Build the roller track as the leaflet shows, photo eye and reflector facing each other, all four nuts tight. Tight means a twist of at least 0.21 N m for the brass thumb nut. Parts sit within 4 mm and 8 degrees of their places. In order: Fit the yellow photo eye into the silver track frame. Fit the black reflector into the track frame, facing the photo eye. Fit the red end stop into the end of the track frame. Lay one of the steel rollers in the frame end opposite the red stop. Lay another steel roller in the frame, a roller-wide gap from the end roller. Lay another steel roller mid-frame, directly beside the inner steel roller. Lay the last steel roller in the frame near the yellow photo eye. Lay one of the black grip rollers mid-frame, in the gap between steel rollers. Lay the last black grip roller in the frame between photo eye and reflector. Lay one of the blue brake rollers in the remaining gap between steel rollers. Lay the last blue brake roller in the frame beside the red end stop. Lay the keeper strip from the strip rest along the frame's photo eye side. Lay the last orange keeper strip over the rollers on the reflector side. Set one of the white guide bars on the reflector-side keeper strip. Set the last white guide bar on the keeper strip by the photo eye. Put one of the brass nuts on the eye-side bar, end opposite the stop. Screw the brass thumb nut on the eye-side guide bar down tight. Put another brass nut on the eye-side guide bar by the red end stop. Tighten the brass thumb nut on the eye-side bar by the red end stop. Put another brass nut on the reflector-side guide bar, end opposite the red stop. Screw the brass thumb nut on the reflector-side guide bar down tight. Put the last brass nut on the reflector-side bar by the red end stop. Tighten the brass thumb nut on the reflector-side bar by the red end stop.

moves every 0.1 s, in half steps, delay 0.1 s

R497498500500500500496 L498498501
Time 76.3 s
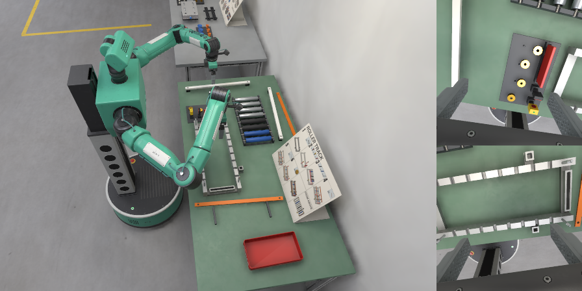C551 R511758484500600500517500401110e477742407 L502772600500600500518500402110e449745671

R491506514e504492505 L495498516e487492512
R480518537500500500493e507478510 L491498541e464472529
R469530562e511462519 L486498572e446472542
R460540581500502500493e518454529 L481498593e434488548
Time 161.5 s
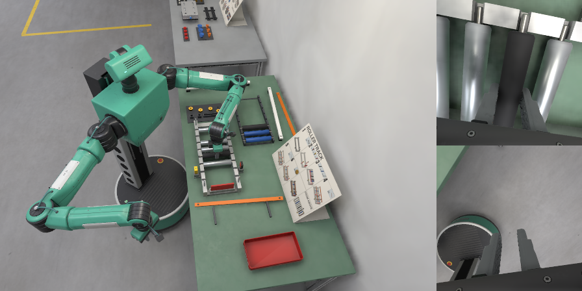C551 R439786360500600500448500415022e348747367 L510820488500600500515500401029e538766576

L500516503
L500506503
hold
hold
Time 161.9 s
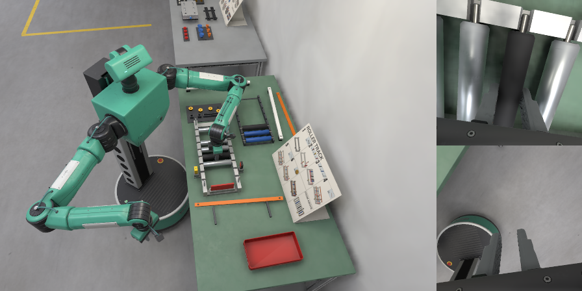C551 R439786360500600500448500415022e348747367 L510822488500600500515500401029e538766576

L500500503500500500515
L500500503500500500510
hold
hold
L498488501
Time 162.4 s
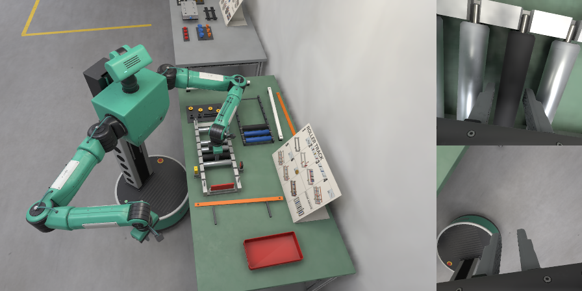C551 R439786360500600500448500415022e348747367 L510822488500600500515500401039e538766576

L500470503
L503452508
L510442517
L526450536
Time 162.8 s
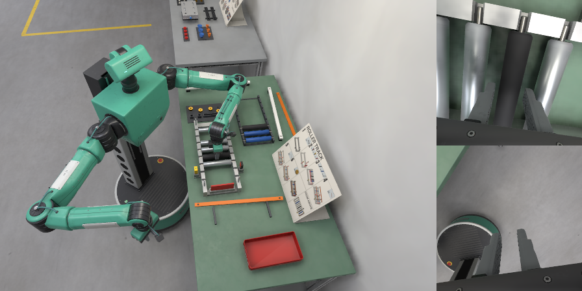C551 R439786360500600500448500415022e348747367 L511816489500600500515500401039e539762578

L548472559
L562492579
L567500585e482490595
L565502583e479486590
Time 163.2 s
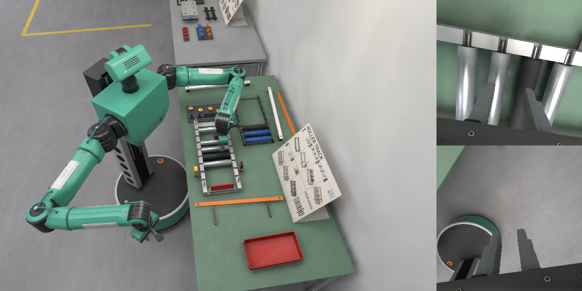C551 R439786360500600500448500415022e348747367 L519811499500600500515500401039e537760590

L565502583
L565500583
L565500583
L565500583
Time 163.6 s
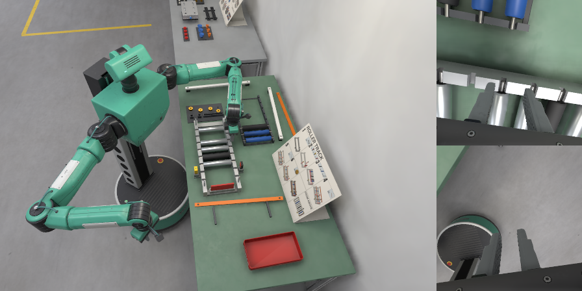C551 R439786360500600500448500415022e348746367 L533811516500600500515500401039e532758609

L565502583
L565500583
L564500582e469490552
L557500572e475488538
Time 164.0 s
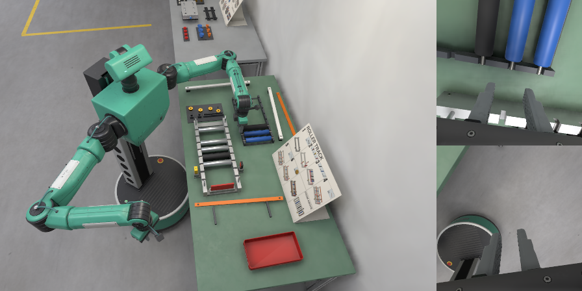C551 R439786360500600500448500415022e348747367 L547811534500600500515500401039e524757624

L545500556
L527500534
L512500516
hold
